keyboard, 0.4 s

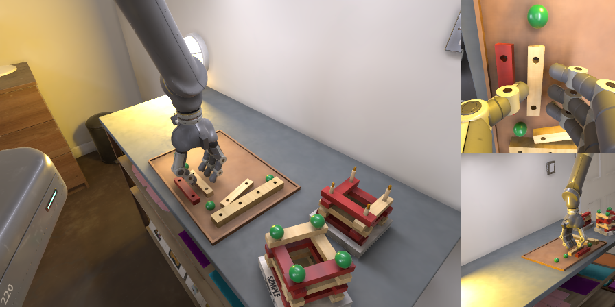R -118 484 558, -1 100 0, 81 1 58, 25, tips 0 -25 176, 30 23 178, 0 23 178, -30 23 178. Base. Camera 531, -4 60 80, 100 6 0

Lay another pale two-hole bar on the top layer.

> d2 f14 w1 x1
